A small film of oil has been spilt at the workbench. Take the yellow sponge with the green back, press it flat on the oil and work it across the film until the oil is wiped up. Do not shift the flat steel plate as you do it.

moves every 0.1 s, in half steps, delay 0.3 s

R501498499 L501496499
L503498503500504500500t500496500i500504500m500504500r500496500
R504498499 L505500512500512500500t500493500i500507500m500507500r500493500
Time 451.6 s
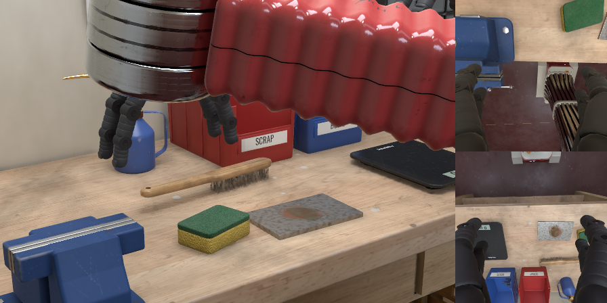C517 R572541506500600500418500443126t518426647i518574647m482574647r482426647e653495514 L484562463500600500582500557126t518574647i518426647m482426647r482574647e491514382

R507496499 L509506522500522500500t500490500i500510500m500510500r500490500
R510496499 L509508532500532500500t500490500i500510500m500510500r500490500
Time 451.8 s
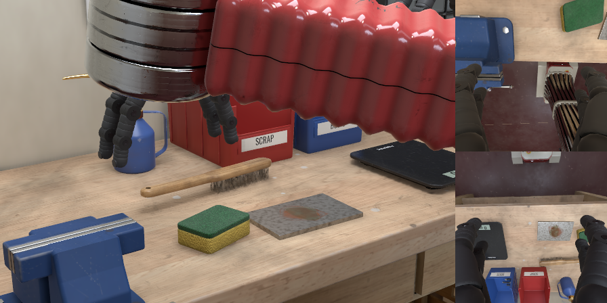C517 R572541506500600500418500443126t518426647i518574647m482574647r482426647e653495514 L484562463500600500583500556126t518574647i518426647m482426647r482574647e491514382

R511496501 L512512538500536500500t500491500i500511500m500511500r500489500
R514498501 L512514538500536500500t500493500i500504500m500504500r500496500
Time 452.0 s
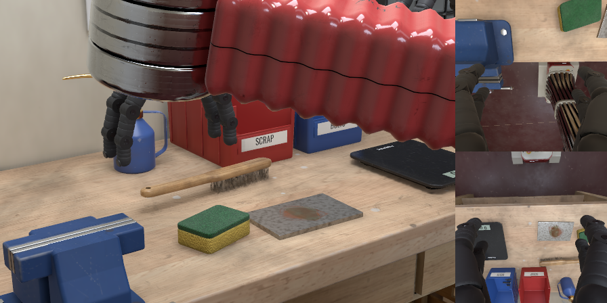C517 R573541506500600500418500443126t518426647i518574647m482574647r482426647e653495514 L485562465500600500585500552121t518568647i518432647m482432647r482568647e491514383

R517498501 L513516536501536501500t500495500i500504500m500504500r500496500
R520496501 L512514538501536501500t500503501i500506501m500506501r500494501
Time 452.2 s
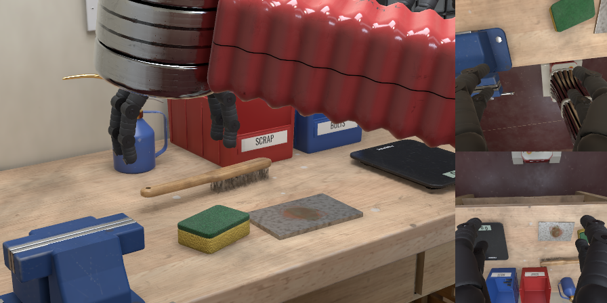C517 R573541506500600500418500443126t518426647i518574647m482574647r482426647e654495514 L485563468500600500591500541108t518562647i518438647m482438647r482562647e491515386

R521496503 L512518538500536500500t500492501i500522500m500522500r500478500
R522496504 L512520538500536500500t500502500i500501500m500501500r500499500
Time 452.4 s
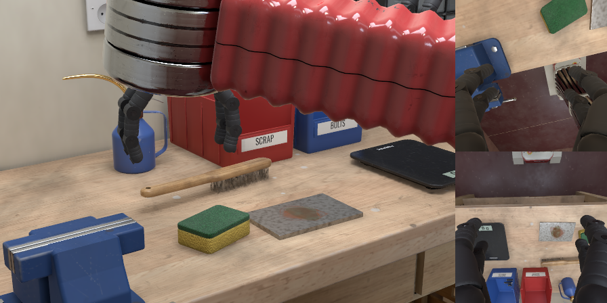C517 R575541506500600500418500443126t518426647i518574647m482574647r482426647e655495515 L487565472500600499596500529099t518557647i518442647m482442647r482558647e492515390

R525498504 L512522538501536501500t500499499i500497499m500497499r500503499
R525498502 L513522536503536500500t500502499i500490499m500490499r500510499
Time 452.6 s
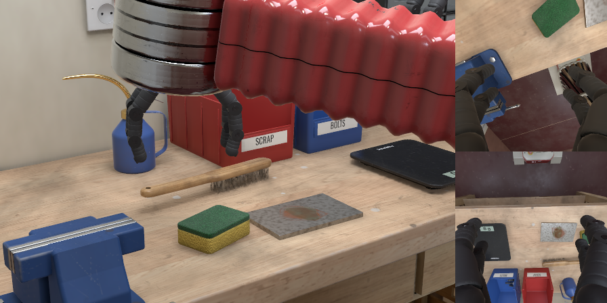C517 R577541507500600500418500443126t518426647i518574647m482574647r482426647e658495515 L488568477500600499599500513092t518557648i518449648m482449648r482551648e494517396

R524496503 L513524536501536499500
R524496503 L512526538500538500500
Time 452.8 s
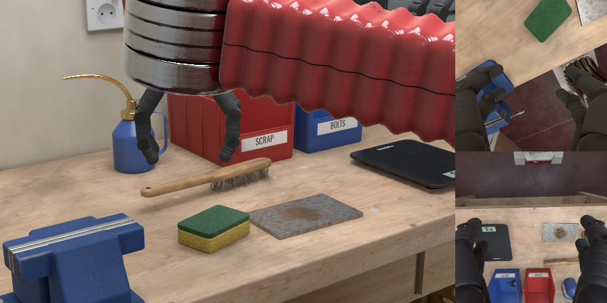C517 R580541508500600500418500443126t518426647i518574647m482574647r482426647e660496516 L489571482500600499600500500091t518556647i518449647m482449647r482551647e495518400

R522498504 L512528538500536500500
R524498503 L512530538501536501500
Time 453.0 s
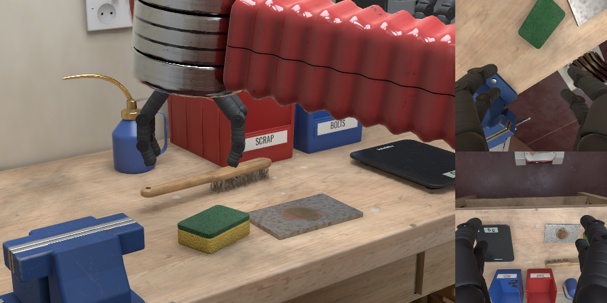C517 R582541508500600500418500443126t518426647i518574647m482574647r482426647e661496516 L490572484500600500600500491094t518556647i518446647m482446647r482554647e496519402

R521496503 L512532538501536501500
R518496503 L512532538500538500500
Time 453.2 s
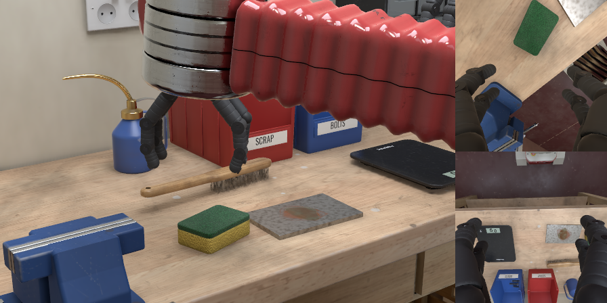C517 R584541509500600500418500443126t518426647i518574647m482574647r482426647e665496517 L491576489500600500597500475094t518555647i518445647m482445647r482555647e498521408

R515498502e516496500 L511530536500534500500
R513498499 L511530533500530500500
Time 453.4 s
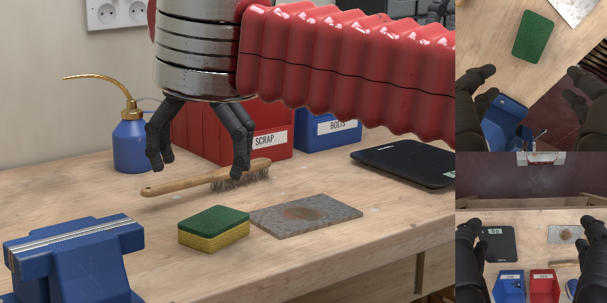C517 R586541509500600500418500443126t518426647i518574647m482574647r482426647e666496517 L492579493500600500594500465094t518555647i518445647m482445647r482555647e499522410

R510496499 L508524525501526501500
R507496499 L507520517501520501500
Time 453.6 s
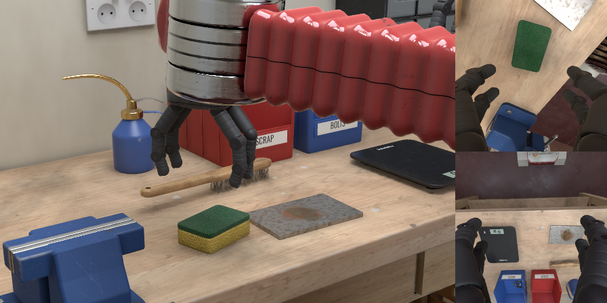C517 R588541510500600500418500443126t518426647i518574647m482574647r482426647e668496518 L493584497500600499587499451094t518555647i518445647m482445647r482555647e503525416

L505512512501512501500
hold
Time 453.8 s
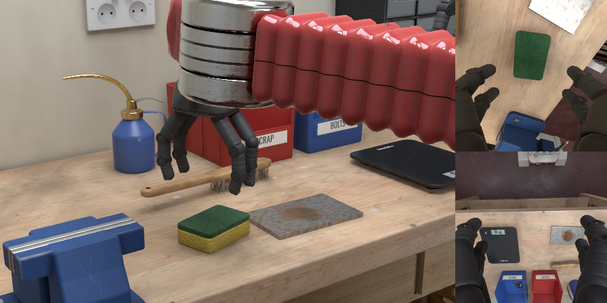C517 R589541510500600500418500443126t518426647i518574647m482574647r482426647e669496518 L494586500500600499583499445094t518555647i518445647m482445647r482555647e504526418

L501496499501502499500
hold
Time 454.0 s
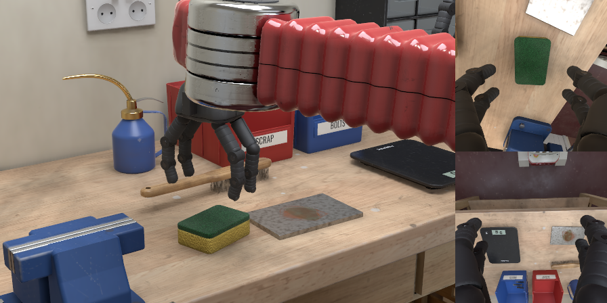C517 R589541510500600500418500443126t518426647i518574647m482574647r482426647e670496518 L495588502500600500579500439094t518555647i518445647m482445647r482555647e506528421

L501496499500500500500
hold
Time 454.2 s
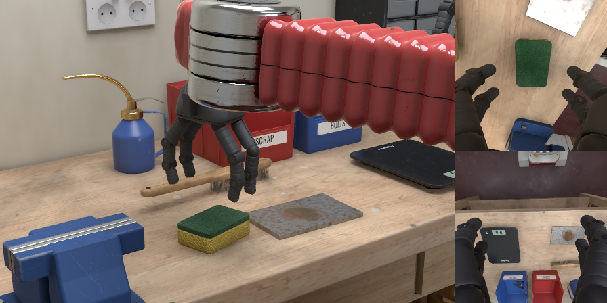C517 R589541510500600500418500443126t518426647i518574647m482574647r482426647e670496518 L495588502500600500579500438094t518555647i518445647m482445647r482555647e505528421

hold
hold
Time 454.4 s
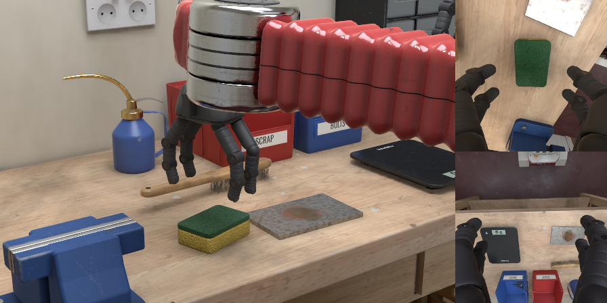C517 R589541510500600500418500443126t518426647i518574647m482574647r482426647e670496518 L495588502500600500578500438094t518555647i518445647m482445647r482555647e505528421

hold
R502494496 L502494496
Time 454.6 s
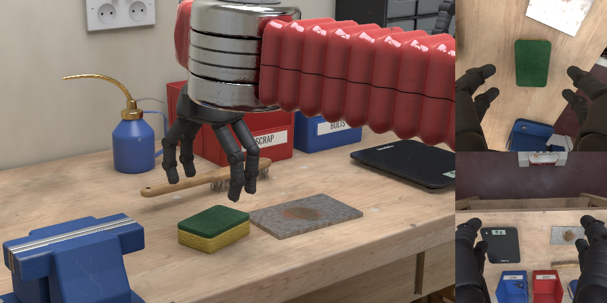C517 R589541510500600500418500443126t518426647i518574647m482574647r482426647e670496518 L495588502500600500579500438094t518555647i518445647m482445647r482555647e506528421

hold
hold
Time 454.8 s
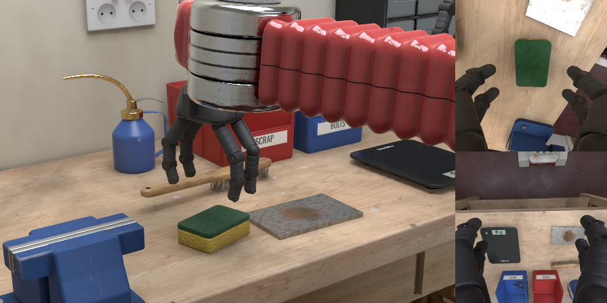C517 R589541510500600500418500443126t518426647i518574647m482574647r482426647e670496518 L495588502500600500579500438094t518555647i518445647m482445647r482555647e506528421

hold
hold
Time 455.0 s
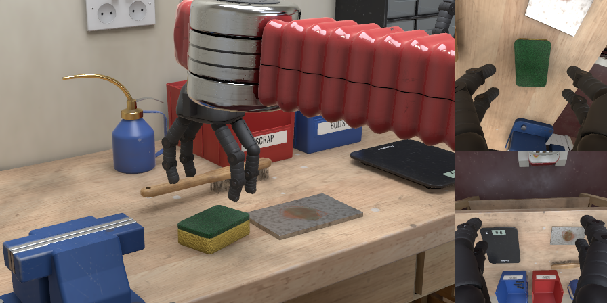C517 R589541509500600500418500443126t518426647i518574647m482574647r482426647e670496518 L495588502500600500578500438094t518555647i518445647m482445647r482555647e505527420

L501512499t500494500i500504500m500504500r500496500
L504528499i500505500m500505500r500495500
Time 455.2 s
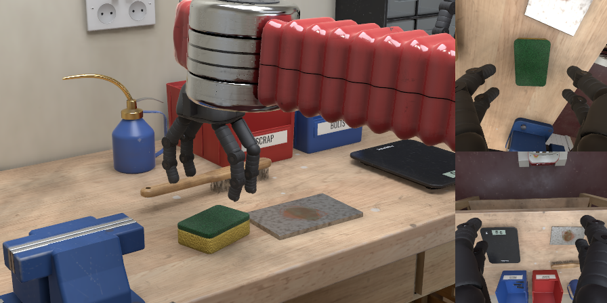C517 R589541509500600500418500443126t518426647i518574647m482574647r482426647e670496518 L495588502500600500579500438094t518555647i518445647m482445647r482555647e505527420

L504550499500502500500i500505500m500505500r500495500
L504558499i500504501m500504501r500496501
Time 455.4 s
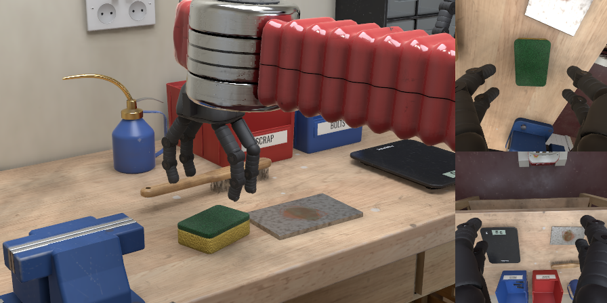C517 R589541509500600500418500443126t518426647i518574647m482574647r482426647e670496518 L495588502500600500579500438094t518555647i518445647m482445647r482555647e505527420

L503556497t500495500i500509501m500509501r500491501
L501544499t500501500i500503500m500503500r500497500
